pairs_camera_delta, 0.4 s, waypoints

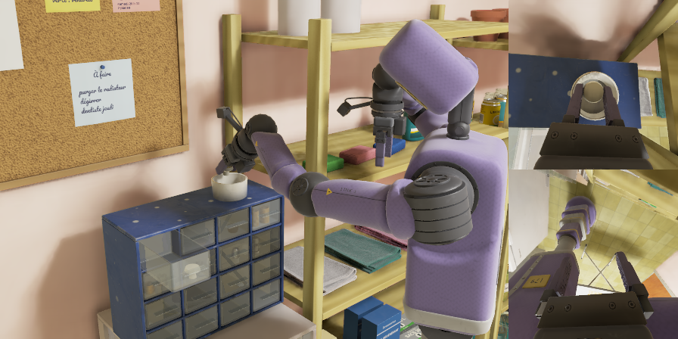R 284 -29 1233, 1 95 31, 41 -29 87, 68. L -63 -4 1316, -44 45 78, 81 -18 56, 30. Camera 779, -1 -95 -31

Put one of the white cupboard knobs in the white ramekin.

R: position x=+0 y=+0 z=-1 rotation rx=+0.1 ry=+0.0 rz=+0.0 | L: position x=+2 y=-2 z=+8 rotation rx=+0.4 ry=+0.2 rz=+0.0 grip=-10
